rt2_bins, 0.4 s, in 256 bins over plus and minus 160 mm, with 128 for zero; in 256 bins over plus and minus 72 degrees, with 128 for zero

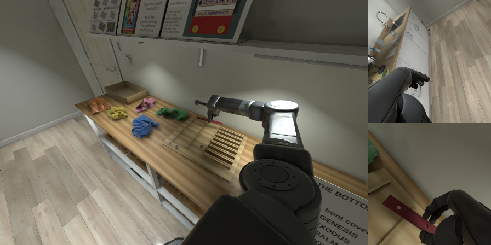R 436 -667 91, 1 1 -100, 46 -89 -1, 18, tips 15 30 124, 24 63 125, 6 63 125, -10 42 56, -22 42 51. L 275 381 344, 0 0 -100, -87 -50 0, 96, tips 15 12 123, 21 -106 124, 4 -106 125, -13 -107 122, -28 -104 102. Base. Head -43 39. Camera 57 -59 622, 57 -53 -63, -68 -73 0

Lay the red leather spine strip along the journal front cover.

0 127 127 128 128 128 128 248 128 128 128 128 128 128 128 128 128 128 128 128 128 128 128 126 127 129 128 128 128 0 128 128 128 128 128 128 128 128 128 128 128 128 128 128 128 54 115 128 128 128
